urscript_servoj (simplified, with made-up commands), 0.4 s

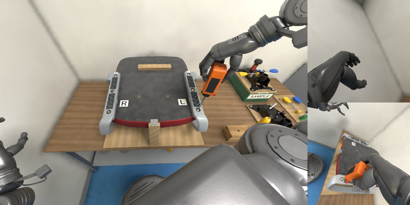R joints 82 111 -52 127 125 -78 -20, 241 -372 454, -1 0 -100, 74 68 -1, 36, tips 16 21 124, 24 72 126, 6 72 125, -10 43 56, -22 42 51. L joints -15 26 -1 131 -62 -22 96, 445 277 353, 95 -8 -29, -30 -23 -93, 60, tips 15 -9 124, 21 -84 125, 4 -84 125, -13 -85 121, -28 -87 109. Torso joints 363. Base. Head -29 50. Camera 58 -39 710, 56 -31 -77, -49 -87 0
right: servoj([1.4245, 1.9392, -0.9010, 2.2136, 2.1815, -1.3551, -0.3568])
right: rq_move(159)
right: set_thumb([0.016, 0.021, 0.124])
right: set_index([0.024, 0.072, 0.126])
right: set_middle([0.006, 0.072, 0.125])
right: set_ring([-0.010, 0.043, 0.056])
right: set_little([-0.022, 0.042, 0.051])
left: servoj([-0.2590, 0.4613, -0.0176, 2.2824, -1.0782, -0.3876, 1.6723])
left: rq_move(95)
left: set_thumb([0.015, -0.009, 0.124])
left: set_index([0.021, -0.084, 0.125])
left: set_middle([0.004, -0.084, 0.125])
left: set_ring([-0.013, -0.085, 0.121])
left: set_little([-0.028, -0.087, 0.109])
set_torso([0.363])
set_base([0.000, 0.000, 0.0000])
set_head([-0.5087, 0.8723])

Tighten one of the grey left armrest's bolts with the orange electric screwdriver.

right: servoj([1.4191, 1.9611, -0.9426, 2.2326, 2.1704, -1.3151, -0.3812])
right: rq_move(199)
right: set_thumb([0.019, 0.053, 0.114])
right: set_index([0.021, 0.055, 0.120])
right: set_middle([0.006, 0.056, 0.120])
right: set_ring([-0.010, 0.043, 0.055])
right: set_little([-0.021, 0.042, 0.051])
left: rq_move(96)
left: set_thumb([0.016, -0.010, 0.124])
left: set_middle([0.004, -0.085, 0.125])
set_base([0.000, 0.000, -0.0001])
set_head([-0.5103, 0.8721])
